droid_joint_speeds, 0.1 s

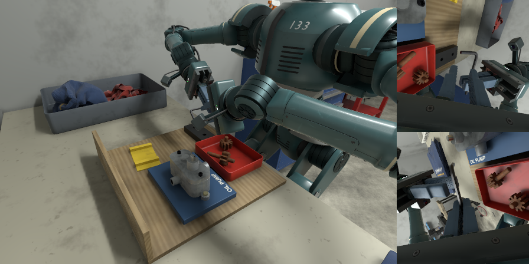R joints 77 52 -86 130 -76 34 64, 328 5 175, -4 86 -51, -2 -51 -86, 4. L joints 68 58 -74 126 -70 43 53, 359 40 178, 0 -85 -52, 0 -52 85, 20. Torso joints 355. Base. Camera 606 498 432, -38 -77 -51, -90 43 1

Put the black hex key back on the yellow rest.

[0.03, -0.05, -0.02, 0.00, -0.06, 0.00, 0.09, 1.00, -0.03, 0.04, 0.02, 0.01, 0.05, 0.00, -0.07, 0.82, 0.000, 0.043, -0.070, -0.50]
